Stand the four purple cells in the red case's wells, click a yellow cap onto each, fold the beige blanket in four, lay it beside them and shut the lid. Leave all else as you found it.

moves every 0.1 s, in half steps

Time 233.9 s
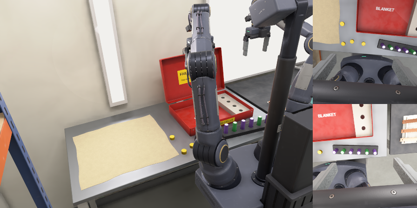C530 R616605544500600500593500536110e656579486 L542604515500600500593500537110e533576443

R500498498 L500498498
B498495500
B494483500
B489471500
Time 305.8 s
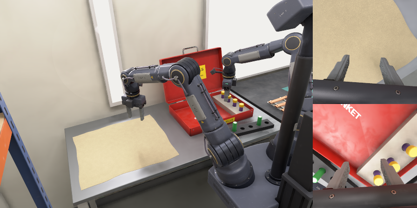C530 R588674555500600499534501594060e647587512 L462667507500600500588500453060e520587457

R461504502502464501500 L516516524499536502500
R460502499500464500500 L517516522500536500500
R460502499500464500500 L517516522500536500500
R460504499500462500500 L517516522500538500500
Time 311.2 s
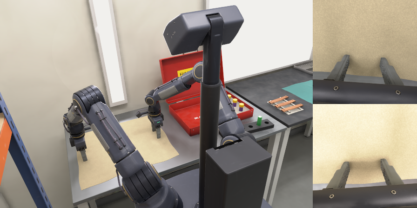C530 R485705521500600500464500593060e546605494 L392705485500600500537500407060e433599436

hold
hold
R500504500 L503502499
hold
R503506499
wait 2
R503504499
R503504499500500500490 L503502499500500500490
R503504499500500500490 L503502499500500500490
R503504499500500500490 L503502499500500500490
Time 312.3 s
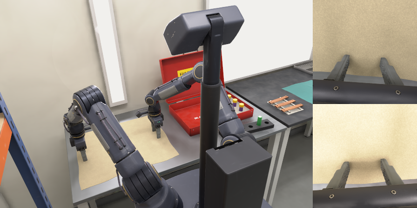C530 R485705521500600500464500593060e546605494 L392705485500600500537500407060e433599436

hold
R503504499500500500490 L503502499500500500490
R503504499500500500490 L503502499500500500490
R503504499500500500490 L503502499500500500490
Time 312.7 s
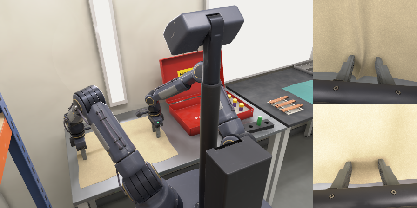C530 R485705521500600500464500593051e546605494 L392705485500600500537500407040e433599436

L503502499500500500490
R503504499500500500490 L503502499500500500490
R503504499500500500490 L501502498500500500490
R503504499500500500490 L501502498500500500490
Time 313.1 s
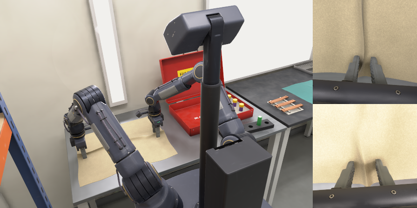C530 R485705521500600500464500593041e546605494 L392705485500600500537500407021e433599436

R503504499500500500490 L501502498500500500490
R503504499500500500490 L503502499500500500492
R503504499500500500490 L503502499500500500494
R503504499501500498490
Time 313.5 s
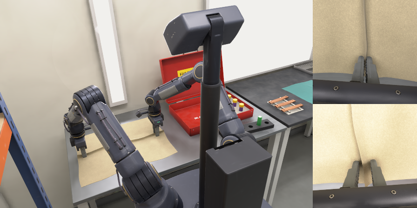C530 R485705521500600500464500593021e546605494 L392705485499600500537500407003e433599436

R503504499501500498490
R503504499500500500490
hold
R503504499500500500493
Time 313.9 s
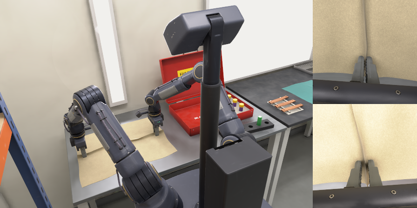C530 R485705521500600500464500593012e546605494 L392705485499600500537501407003e433599436

R503504499500500500494
R503504499500500500494
R503504499500500500494
hold
hold
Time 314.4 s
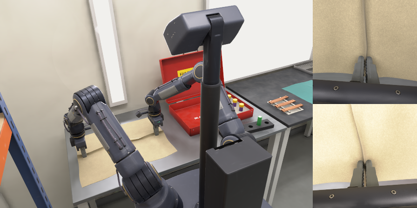C530 R485705521500600500464500593004e546605494 L392705485499600500537501407003e433599436

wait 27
R503502499 L501500496
R503498499 L501496496
hold
R503498497500500500495
hold
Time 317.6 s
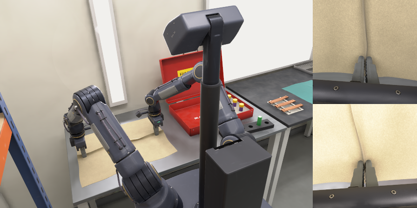C530 R485705521500600500464500593003e546605494 L392705485500600500537500407003e433598436

hold
hold
hold
hold
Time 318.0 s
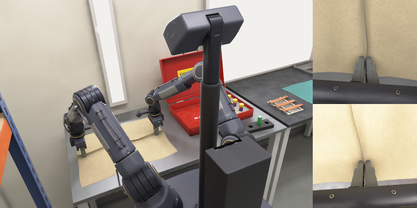C530 R485705521500600500464500593002e546605494 L392704485500600500537500407003e433598436

R500478500502500501500 L503478499502500501497
R500454500504500501500 L503454499
R501426498506500502500 L503426499504500501500
R503410499506500502500 L502408501506500502500e524468467
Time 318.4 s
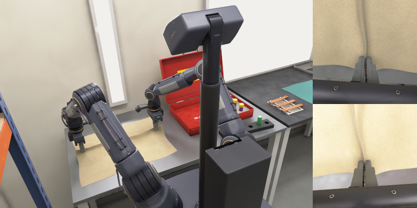C530 R485696521499600502464498593002e548601491 L392696485499600502537502407002e435595432

R500398504506500502500 L500398504507500503500e524468467
R497398512506498502500 L498398510507500503500
R493404529509496504500 L498406516507496503500
R487414544511492504500 L499414519509492504500
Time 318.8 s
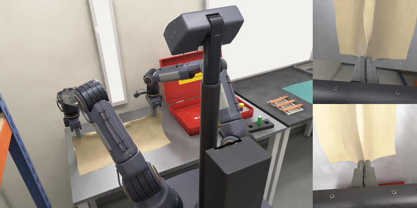C530 R483673526496600508462491592002e552595485 L391673487497600508538509408002e439589425

R483424560513486505500 L501422520513486505500
R478430571515482506500 L501428520515484506500
R473436578514482508500 L502436522514482508500
R471440583514482508500 L502440527514482508500
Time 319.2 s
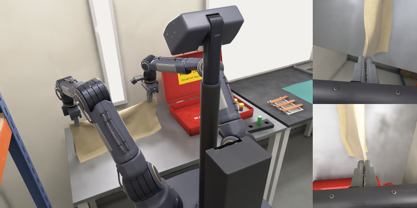C530 R478659541490598516452481585002e550597487 L391659492490598517548519415002e442585420

R472444586516482509500 L503442529514482508500
R477448579516484509500 L509448527513482510500
R500482543513488510500 L525482508512486509500
R525518503512492509500 L539520483510494506500
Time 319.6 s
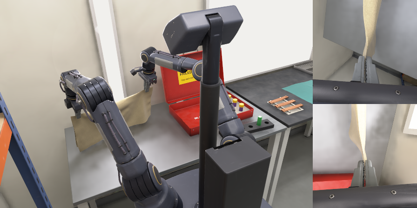C530 R475653554483596524444470578002e545602491 L394653496483596524556530422002e446583417

R540548469510496506500 L546548460509498506500
R544562449507500505500 L545560447509498506500
R545572442507500505500 L543570440507500505500
R545570441506500507500 L543570440507500505500
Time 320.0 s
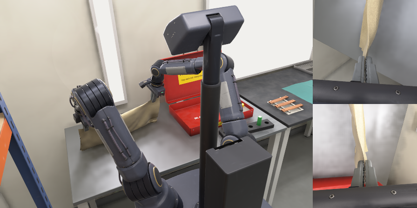C530 R484666544479593530445463575002e559594486 L403666485479593529555536425002e448580405

R545568442507500505500 L543568442507500505500
R543568442505500504500 L542568444507500505500
R542572439507500505500 L543570442507500505500
R542568444507500505500 L543568442507500505500
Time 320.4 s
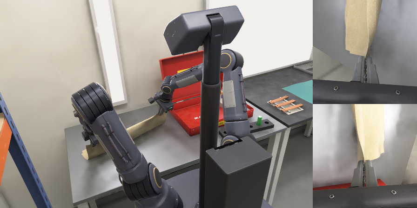C530 R493681532475591534447458573002e566589480 L412681473475591534554542427002e449579396

R543568442507500505500 L543568442507500505500
R541566445505500504500 L539564445507500505500e513496510
R532552457505500504500 L532550457505500504500e518494520
R523534470 L525534471503500503500e520494525
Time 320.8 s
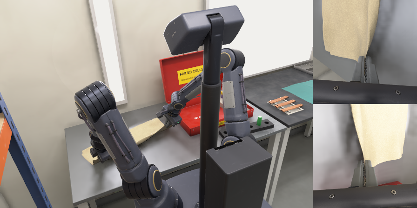C530 R500693522472588538448453572002e565586475 L419693463473588538552547429002e451578397

R518526477502500501500 L518528477e536494545
R516524481504500501500 L518528477502500501500e569492579
R517526479e478496489 L518526477e610498617
R518526477504500501500 L516522476503500503500e617514629
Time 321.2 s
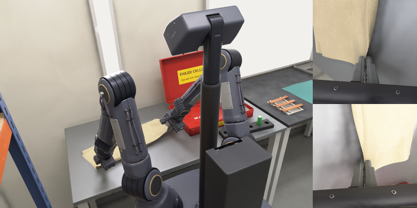C530 R503699518472587539449452571002e561585472 L423699459472588539552548429002e464577412

R519528475503500503532 L517524474504500501532e594528620
R513514479 L509512482e548522564
R507500488 L504500489502500501500e514504512
R502494494 L502494494e500496489
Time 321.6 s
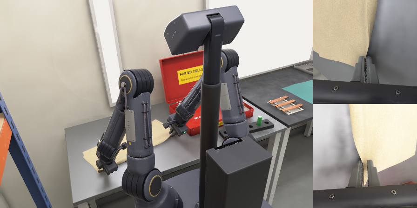C530 R505701514470587540449450570016e558584470 L425701456471587540551550430009e477581427

Le499498493
hold
hold
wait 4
R501498498
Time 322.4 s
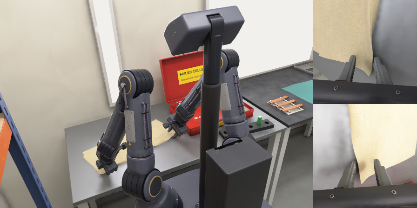C530 R505701514470587540449450570034e558584469 L425701456471587540551550430034e477580426

R499498497
hold
hold
hold
R503486497 L504484495
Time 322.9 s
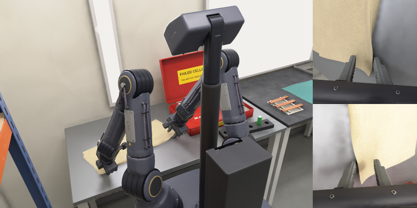C530 R505701514470587540449450570034e558584469 L425701456471587540551550430034e477580426

R505472493 L507470492
R507464488 L508462490
R507464488 L506462491501498503500e431480354
R506472491498504499500 L500464496501496503500e431496371
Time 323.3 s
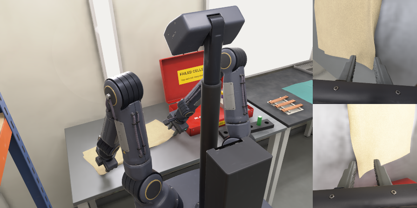C530 R506695513471587540449450570034e565581466 L426694454471586541551550430034e468575401

R502478494497508501500 L503472497499494497500e447506406
R501484496496512500500 L505476498497492497500e476506441
R504484495496512500500 L509476499499492497500e499504461
R505484493496512500500 L506472500499492497500e513500473
